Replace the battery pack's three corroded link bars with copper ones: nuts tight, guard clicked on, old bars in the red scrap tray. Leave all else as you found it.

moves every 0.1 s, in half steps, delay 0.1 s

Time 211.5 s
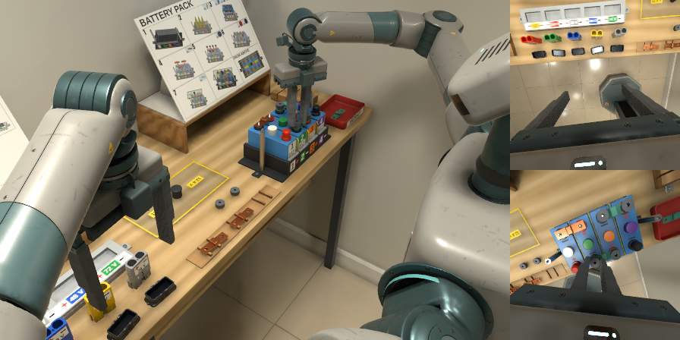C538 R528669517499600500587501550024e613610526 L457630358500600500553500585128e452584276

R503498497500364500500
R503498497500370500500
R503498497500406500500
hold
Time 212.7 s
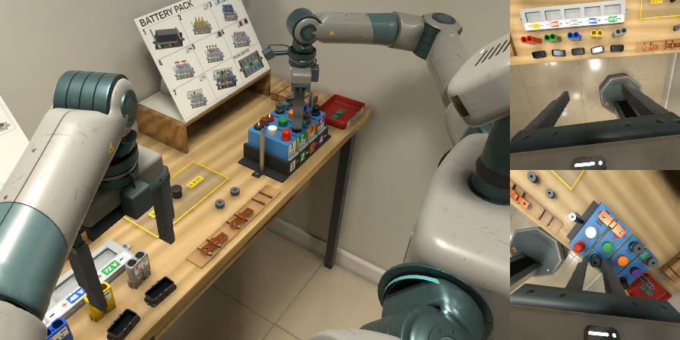C538 R528669517500600500507500600031e613611526 L457630358500600500553500585128e452584276

R500498497500624500500
R500498497500636500500
R500496497500640500500e497494500
R501498499500640500500
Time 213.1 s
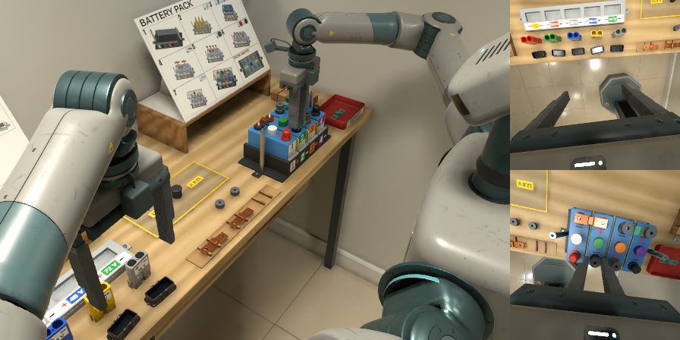C538 R528669517500600500563500578031e613611526 L457630358500600500553500585128e452584276

R501498499500640500500
R501500499500640500500e496490499
R501498499500640500500
R501496499500640500500
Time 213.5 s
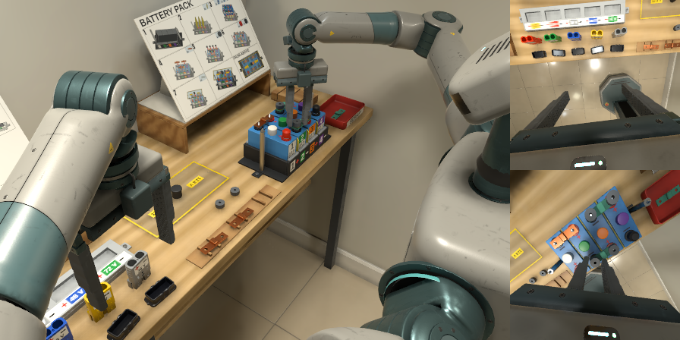C538 R528669517500600500600500508031e613610526 L457630358500600500553500585128e452584276

R501496499500640500500
R501498499500642500500
R501498499500642500500e497496500
R501498499500642500500
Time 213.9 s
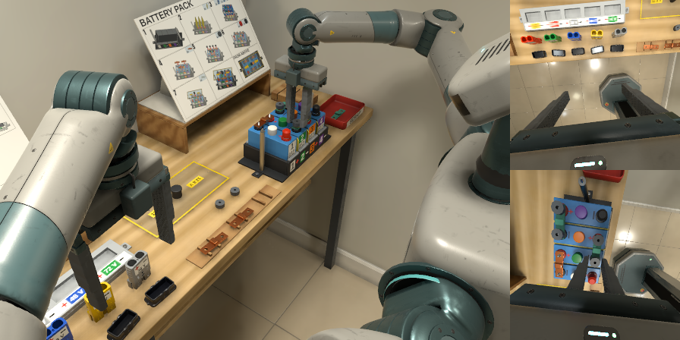C538 R528669517500600500574500433031e613609526 L457630358500600500553500585128e452584276

R501498499501640499500
R501498499501640499500e496490499
R501498499501640499500
R501498499500640500500
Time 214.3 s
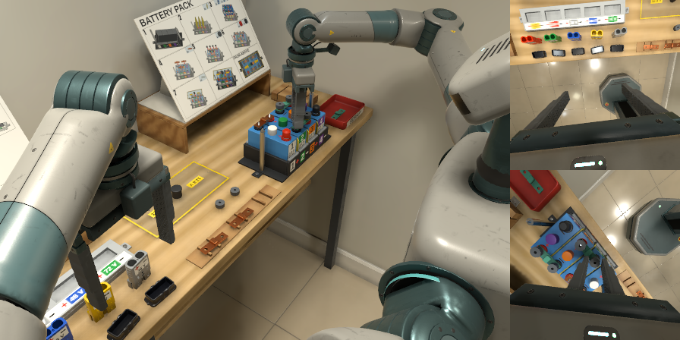C538 R528669517500600500502500400031e613608526 L457630358500600500553500585128e452584276

R503498497500640500500
R503498497500640500500e497496500
R501498499501640499500
R501498499501640499500
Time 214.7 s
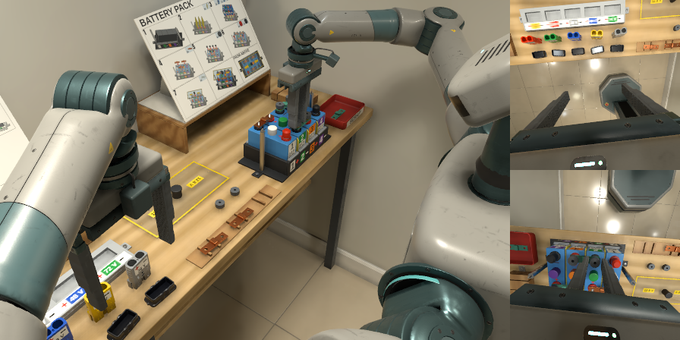C538 R528669517500600500429500430031e613607525 L457630358500600500553500585128e452584276

R501498499501640499500e496488499
R501498499501642501500
R501496499501642501500
R501498499500640500500
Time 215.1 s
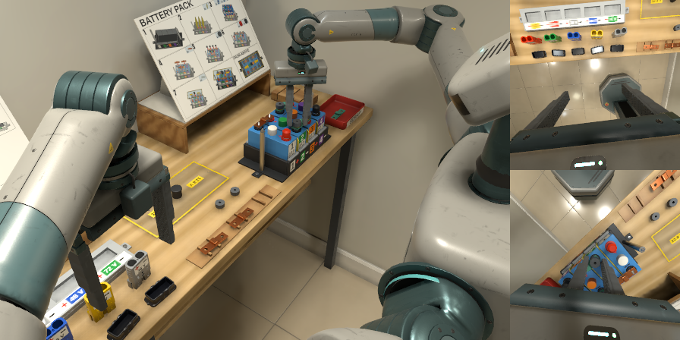C538 R528669517500600500400500504031e613606525 L457630358500600500553500585128e452584276

R501498499500640500500
R501498499501634499500e493490499
R500498497501600499500
R500498497500558500469
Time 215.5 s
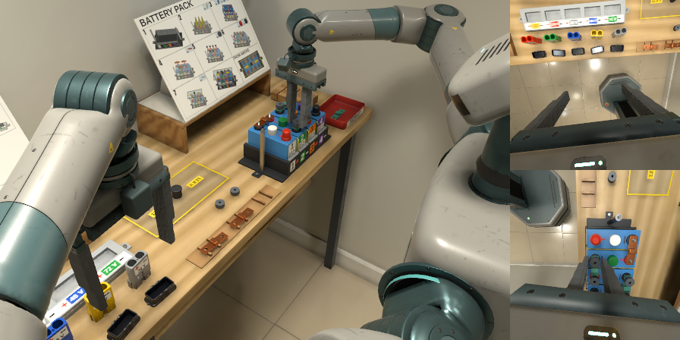C538 R528669517500600500434500575031e613606525 L457630358500600500553500585128e452584276

R501498499500522500500
R501498499500494500500
R501498499500450500500
R501498499500406500500
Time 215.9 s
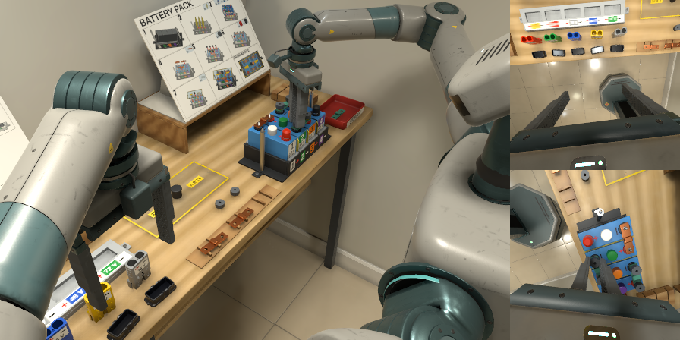C538 R528669517500600500454500589023e613605525 L457630358500600500553500585128e452584276

R501498499500374500500
R501498499500362500500e496506501
R501498499500360500500
R501498499500358500500
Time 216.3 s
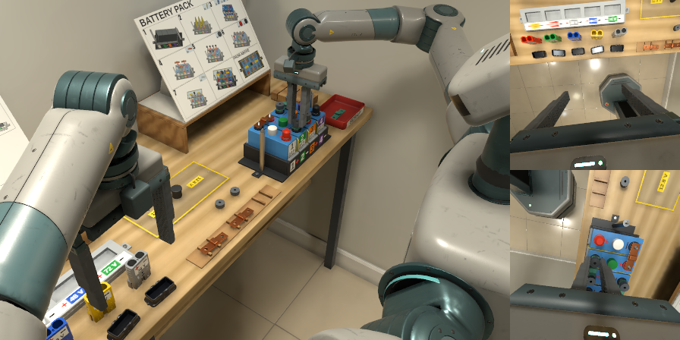C538 R528669517500600500411500546023e613606525 L457630358500600500553500585128e452584276

R501498499500358500500e494500500
R501498499500358500500
R501498499500358500500
R501498499500358500500
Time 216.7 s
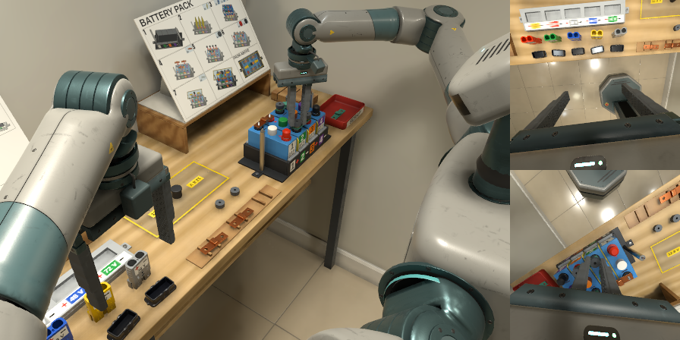C538 R528669517500600501406500466023e613606525 L457630358500600500553500585128e452584276

R501498499499358499500
R501498499499358499500e496504501
R501498499499360501500
R501498499499360501500
